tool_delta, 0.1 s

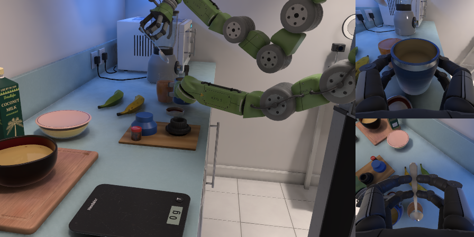R -116 156 1351, -52 75 -41, -62 0 78, 7, tips 18 -12 130, 18 11 130, -18 10 131, -18 -10 131. L 40 361 1330, -5 27 96, 100 0 6, 76, tips 19 46 146, 18 -46 146, -18 -47 147, -18 48 147. Base. Camera 437, 1 34 94, 100 -4 0

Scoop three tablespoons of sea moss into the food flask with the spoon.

R501497500500500500493t500502499i500495498m500497499r500505498 L501501497500500500485t500474496i500543489m500542490r500455490 B500500500
